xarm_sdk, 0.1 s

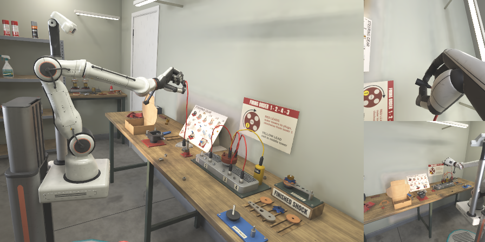R 613 175 505, 97 -5 -22, 16 83 54, 3, tips 25 48 155, 26 81 157, 9 64 89, -15 62 79, -31 60 72. Base. Camera 229 -1130 681, 26 93 -27, 96 -25 8
arm.set_servo_cartesian([612.7, 175.3, 505.0, 112.5, 54.3, 105.8])
arm.set_gripper_position(19)
arm.move_thumb(25.3, 47.8, 154.6)
arm.move_index(26.0, 80.6, 156.7)
arm.move_middle(9.0, 63.8, 88.7)
arm.move_ring(-14.7, 61.7, 78.8)
arm.move_little(-31.5, 59.7, 71.5)
base.move(0.0, 0.0, 0.0)

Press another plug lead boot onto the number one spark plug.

arm.set_servo_cartesian([612.7, 175.5, 505.0, 112.5, 54.4, 105.8])
arm.set_gripper_position(1)
arm.move_thumb(25.1, 56.0, 151.4)
arm.move_index(27.7, 71.8, 151.9)
arm.move_middle(9.0, 63.8, 88.8)
arm.move_ring(-15.0, 62.0, 78.0)
arm.move_little(-31.2, 59.5, 71.3)
